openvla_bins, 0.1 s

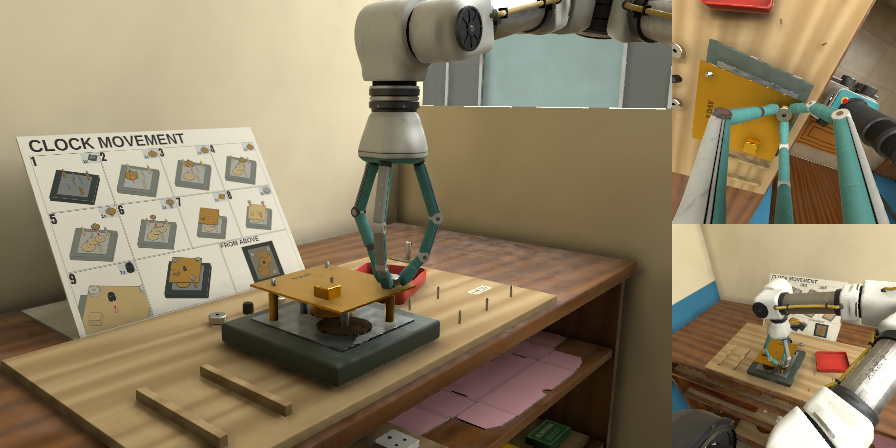R 68 65 794, 0 98 19, 65 15 -75, 18, tips 0 -15 199, 13 8 199, -14 8 199. Base. Camera 320, 0 -98 -20

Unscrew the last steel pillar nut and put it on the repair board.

128 128 128 129 85 120 4 128 128 128 128 128 128 128 128 128 128 128 128
